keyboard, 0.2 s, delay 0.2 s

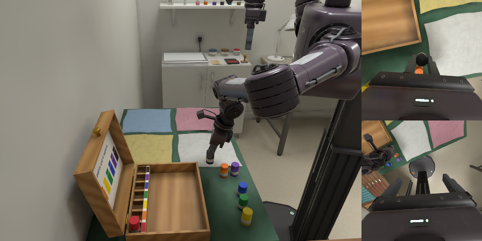R 254 214 955, 0 100 0, 25 0 97, 110. L 116 577 762, -26 96 6, 23 0 97, 29. Base. Camera 681, 0 50 87, 100 -1 0

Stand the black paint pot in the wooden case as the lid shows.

L> a41 r2 s5 q3 x4
